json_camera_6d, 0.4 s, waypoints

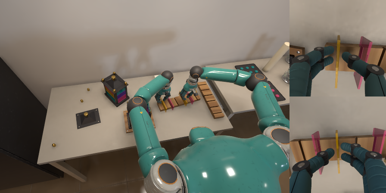R 285 2 1087, -4 60 80, -94 24 -22, 12, tips 0 -15 146, 12 14 146, -12 14 146. L 121 24 1107, -4 60 80, 94 -24 23, 15, tips 0 17 145, 12 -15 146, -12 -16 146. Base. Camera 953, 3 -59 -80
{"right": {"position": [0.285, 0.002, 1.087], "rotation": [0.327, 0.761, -0.560, -0.944, 0.241, -0.224], "gripper": 0.012, "thumb": [0.000, -0.015, 0.146], "index": [0.012, 0.014, 0.146], "middle": [-0.012, 0.014, 0.146]}, "left": {"position": [0.121, 0.024, 1.107], "rotation": [-0.330, -0.764, 0.554, 0.943, -0.244, 0.226], "gripper": 0.015, "thumb": [0.000, 0.017, 0.145], "index": [0.012, -0.015, 0.146], "middle": [-0.012, -0.016, 0.146]}, "base": [0.000, 0.000, 0.000]}

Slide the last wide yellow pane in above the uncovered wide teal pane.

{"right": {"position": [0.285, 0.002, 1.087], "rotation": [0.327, 0.761, -0.560, -0.944, 0.241, -0.224], "gripper": 0.012, "thumb": [0.000, -0.016, 0.146], "index": [0.012, 0.014, 0.147], "middle": [-0.012, 0.014, 0.146]}, "left": {"position": [0.120, 0.023, 1.107], "rotation": [-0.330, -0.765, 0.553, 0.943, -0.243, 0.226], "gripper": 0.005, "thumb": [0.000, 0.012, 0.145], "index": [0.012, -0.010, 0.146], "middle": [-0.012, -0.012, 0.146]}, "base": [0.000, 0.000, 0.000]}
